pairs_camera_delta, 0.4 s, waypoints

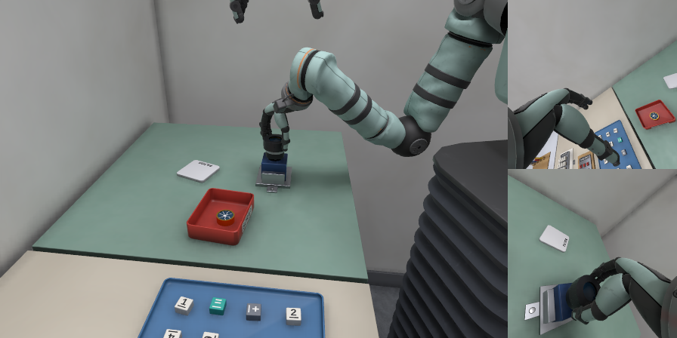R 48 -65 822, 1 87 50, -55 -41 73, 54, tips 12 5 104, 18 72 106, 2 71 105. L 31 -196 449, 1 87 49, 99 -7 11, 81, tips 13 10 103, 18 -89 104, 3 -90 105. Base. Camera 448, 0 -87 -49

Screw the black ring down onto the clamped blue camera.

R: position x=+0 y=+0 z=+0 rotation rx=-0.3 ry=-41.1 rz=-23.6 grip=+12 thumb thumb_x=+0 thumb_y=-5 thumb_z=+0 index index_x=+0 index_y=+6 index_z=+0 middle middle_x=+1 middle_y=+8 middle_z=+0 | L: position x=+1 y=-1 z=+1 rotation rx=+0.0 ry=+0.0 rz=+0.1 | base forward=+0 left=+0 turn_left=+0.0
